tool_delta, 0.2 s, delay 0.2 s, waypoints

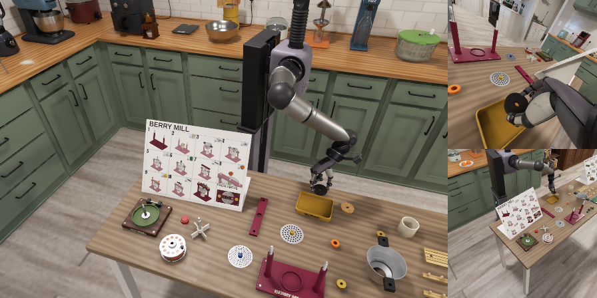R 342 810 743, 4 91 -41, -99 0 -11, 26, tips 12 13 104, 12 67 105, 5 37 53, -8 37 47. Base. Camera 921, -1 64 77, 100 1 0

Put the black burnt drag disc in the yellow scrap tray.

R494506516500500501486t502515498i502485498r500500500 B500500500
